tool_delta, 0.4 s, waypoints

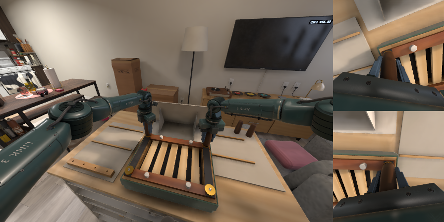R 218 435 428, -1 100 -1, 100 1 3, 36. L -110 432 506, 1 100 1, 70 0 -71, 35. Base. Camera 581, 0 52 86, 100 0 0

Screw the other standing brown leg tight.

R500500504498500592494 L500500500500499605494 B500500500
